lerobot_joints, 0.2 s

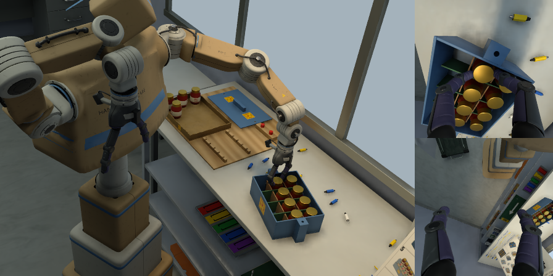R joints 152 31 -103 119 -83 56 84, 266 -222 510, 0 0 -100, 0 100 0, 126, tips 0 -74 146, 0 74 147. L joints 79 34 -114 55 -59 9 11, 450 395 82, 0 0 -100, 25 97 0, 34, tips 0 25 146, 0 -26 146. Torso joints 652. Base. Camera 868 -888 1222, -40 70 -59, 84 54 7
{"right_j1.pos": 152.4, "right_j2.pos": 31.4, "right_j3.pos": -103.4, "right_j4.pos": 118.7, "right_j5.pos": -83.5, "right_j6.pos": 55.7, "right_j7.pos": 84.1, "right_grip.pos": 100, "right_thumb_x.pos": 0.0, "right_thumb_y.pos": -74.4, "right_thumb_z.pos": 146.1, "right_index_x.pos": 0.0, "right_index_y.pos": 73.6, "right_index_z.pos": 146.7, "left_j1.pos": 78.9, "left_j2.pos": 33.6, "left_j3.pos": -114.3, "left_j4.pos": 55.0, "left_j5.pos": -59.1, "left_j6.pos": 9.0, "left_j7.pos": 11.4, "left_grip.pos": 27, "left_thumb_x.pos": 0.0, "left_thumb_y.pos": 25.1, "left_thumb_z.pos": 145.7, "left_index_x.pos": 0.0, "left_index_y.pos": -26.0, "left_index_z.pos": 146.2, "t1.pos": 652.2, "forward.pos": 0.0, "left.pos": 0.0, "turn_left.pos": 0.0}

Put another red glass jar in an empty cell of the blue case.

{"right_j1.pos": 152.4, "right_j2.pos": 31.3, "right_j3.pos": -103.5, "right_j4.pos": 118.5, "right_j5.pos": -83.5, "right_j6.pos": 55.7, "right_j7.pos": 84.0, "right_grip.pos": 100, "right_thumb_x.pos": 0.0, "right_thumb_y.pos": -74.4, "right_thumb_z.pos": 146.1, "right_index_x.pos": 0.0, "right_index_y.pos": 73.6, "right_index_z.pos": 146.8, "left_j1.pos": 78.7, "left_j2.pos": 33.4, "left_j3.pos": -114.4, "left_j4.pos": 54.6, "left_j5.pos": -59.0, "left_j6.pos": 9.2, "left_j7.pos": 11.3, "left_grip.pos": 30, "left_thumb_x.pos": 0.0, "left_thumb_y.pos": 28.1, "left_thumb_z.pos": 145.7, "left_index_x.pos": 0.0, "left_index_y.pos": -29.0, "left_index_z.pos": 146.2, "t1.pos": 652.1, "forward.pos": -0.1, "left.pos": 0.1, "turn_left.pos": 0.0}
